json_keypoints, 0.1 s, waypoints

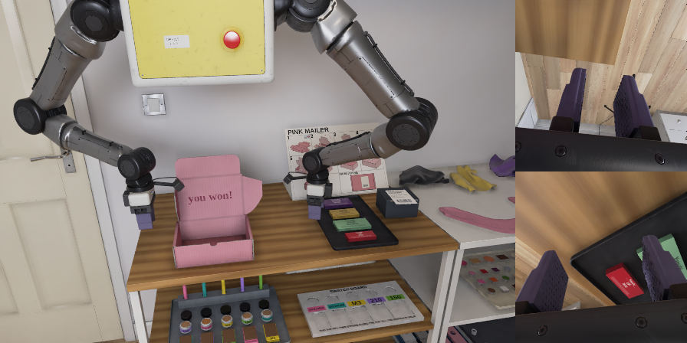R 200 -299 107, 0 0 -100, 95 -31 0, 74. L 39 207 177, 0 0 -100, -99 -10 0, 30. Base. Camera -875 -98 677, 93 -1 -37, -2 -100 -3
{"right": {"points": [199.4, -298.9, 226.6, 154.9, -284.9, 106.5, 244.2, -313.7, 106.7]}, "left": {"points": [38.9, 207.5, 296.9, 14.4, 204.6, 176.8, 64.4, 209.9, 177.0]}, "base": [0.0, 0.0, 0.000]}

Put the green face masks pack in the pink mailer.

{"right": {"points": [239.2, -391.7, 206.5, 192.4, -390.6, 86.4, 286.3, -393.3, 86.6]}, "left": {"points": [39.7, 209.1, 296.3, 15.0, 204.6, 176.3, 65.1, 209.9, 176.4]}, "base": [0.0, -0.2, 0.000]}
